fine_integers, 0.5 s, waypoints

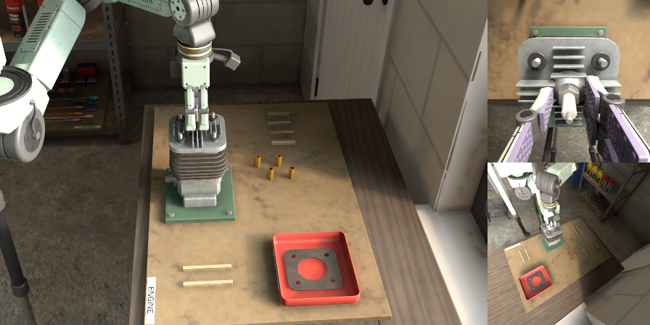R 592 40 231, -1 -1 -100, 0 -100 1, 32. Base. Camera 593 -1036 1005, 7 76 -64, 100 -7 2
59181,3950,23106,31322,13,-90,3241,0,0,0

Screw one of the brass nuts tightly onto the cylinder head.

60118,4202,28767,31348,-849,-72,3244,-3,-2,1
